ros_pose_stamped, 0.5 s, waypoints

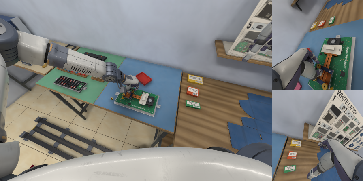R 410 -450 367, 0 0 -100, 62 -79 0, 96, tips 15 -12 123, 21 106 124, 4 106 125, -13 107 122, -28 104 102. L 496 -18 60, 1 0 -100, -38 93 0, 10, tips 15 -29 124, 15 -65 126, 6 -44 74, -10 -40 66, -21 -39 60. Base. Head -5 54. Camera 123 -7 574, 59 -5 -81, -9 -100 0
right_pose: {position: {x: 0.4104, y: -0.4500, z: 0.3666}, orientation: {x: -0.945, y: -0.327, z: -0.001, w: 0.001}}
right_gripper: {position: 0.0960}
right_thumb: {thumb_x: 0.0150, thumb_y: -0.0120, thumb_z: 0.1231}
right_index: {index_x: 0.0211, index_y: 0.1056, index_z: 0.1242}
right_middle: {middle_x: 0.0040, middle_y: 0.1063, middle_z: 0.1253}
right_ring: {ring_x: -0.0125, ring_y: 0.1067, ring_z: 0.1216}
right_little: {little_x: -0.0281, little_y: 0.1044, little_z: 0.1022}
left_pose: {position: {x: 0.4960, y: -0.0181, z: 0.0603}, orientation: {x: -0.192, y: 0.981, z: 0.000, w: 0.005}}
left_gripper: {position: 0.0104}
left_thumb: {thumb_x: 0.0148, thumb_y: -0.0290, thumb_z: 0.1242}
left_index: {index_x: 0.0153, index_y: -0.0651, index_z: 0.1258}
left_middle: {middle_x: 0.0064, middle_y: -0.0437, middle_z: 0.0745}
left_ring: {ring_x: -0.0097, ring_y: -0.0404, ring_z: 0.0660}
left_little: {little_x: -0.0209, little_y: -0.0394, little_z: 0.0596}
base: {forward: 0.0000, left: 0.0000, turn_left: 0.000}
head: {pan: -0.089, tilt: 0.941}

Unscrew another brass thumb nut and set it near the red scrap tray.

right_pose: {position: {x: 0.4103, y: -0.4498, z: 0.3664}, orientation: {x: -0.945, y: -0.327, z: -0.001, w: 0.001}}
left_pose: {position: {x: 0.4973, y: -0.0181, z: 0.0601}, orientation: {x: 0.086, y: 0.996, z: 0.000, w: 0.005}}
left_gripper: {position: 0.0100}
left_thumb: {thumb_x: 0.0141, thumb_y: -0.0293, thumb_z: 0.1243}
left_index: {index_x: 0.0156, index_y: -0.0650, index_z: 0.1258}
left_middle: {middle_x: 0.0061, middle_y: -0.0431, middle_z: 0.0747}
left_ring: {ring_x: -0.0098, ring_y: -0.0404, ring_z: 0.0656}
left_little: {little_x: -0.0207, little_y: -0.0395, little_z: 0.0597}
base: {forward: 0.0001, left: 0.0001, turn_left: 0.001}
